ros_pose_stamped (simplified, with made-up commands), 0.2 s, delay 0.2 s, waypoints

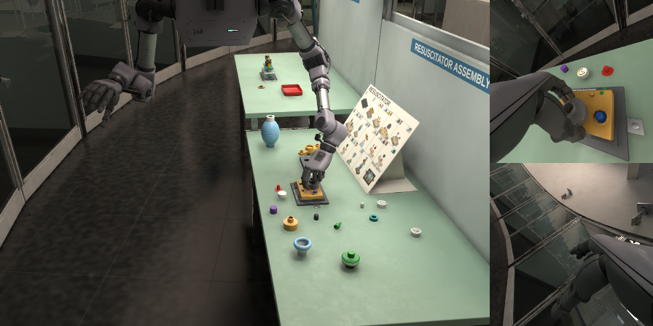R 450 -343 473, 69 -31 -66, 71 12 69, 96, tips 15 -12 123, 26 105 124, 5 106 125, -16 106 122, -40 102 103. L 160 352 53, -1 0 -100, -62 78 1, 60, tips 15 -9 124, 24 -84 125, 5 -85 125, -11 -40 65, -27 -38 59. Base. Camera 1662 25 916, -89 4 -45, 5 100 -2
right_pose: {position: {x: 0.4497, y: -0.3430, z: 0.4726}, orientation: {x: 0.645, y: 0.641, z: 0.150, w: 0.387}}
right_gripper: {position: 0.0960}
right_thumb: {thumb_x: 0.0150, thumb_y: -0.0121, thumb_z: 0.1231}
right_index: {index_x: 0.0259, index_y: 0.1054, index_z: 0.1244}
right_middle: {middle_x: 0.0050, middle_y: 0.1063, middle_z: 0.1253}
right_ring: {ring_x: -0.0161, ring_y: 0.1062, ring_z: 0.1217}
right_little: {little_x: -0.0397, little_y: 0.1020, little_z: 0.1032}
left_pose: {position: {x: 0.1602, y: 0.3524, z: 0.0527}, orientation: {x: 0.329, y: -0.944, z: -0.003, w: 0.005}}
left_gripper: {position: 0.0602}
left_thumb: {thumb_x: 0.0154, thumb_y: -0.0092, thumb_z: 0.1242}
left_index: {index_x: 0.0239, index_y: -0.0842, index_z: 0.1255}
left_middle: {middle_x: 0.0050, middle_y: -0.0846, middle_z: 0.1253}
left_ring: {ring_x: -0.0113, ring_y: -0.0402, ring_z: 0.0653}
left_little: {little_x: -0.0271, little_y: -0.0377, little_z: 0.0593}
base: {forward: 0.0000, left: 0.0000, turn_left: 0.000}

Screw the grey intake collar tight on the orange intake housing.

right_pose: {position: {x: 0.4498, y: -0.3432, z: 0.4727}, orientation: {x: 0.646, y: 0.642, z: 0.148, w: 0.386}}
left_pose: {position: {x: 0.1602, y: 0.3506, z: 0.0528}, orientation: {x: 0.415, y: -0.910, z: -0.001, w: -0.001}}
left_gripper: {position: 0.0606}
left_thumb: {thumb_x: 0.0154, thumb_y: -0.0089, thumb_z: 0.1242}
left_index: {index_x: 0.0243, index_y: -0.0844, index_z: 0.1255}
left_middle: {middle_x: 0.0050, middle_y: -0.0846, middle_z: 0.1254}
left_ring: {ring_x: -0.0114, ring_y: -0.0402, ring_z: 0.0658}
left_little: {little_x: -0.0271, little_y: -0.0380, little_z: 0.0580}
base: {forward: 0.0007, left: -0.0003, turn_left: 0.000}
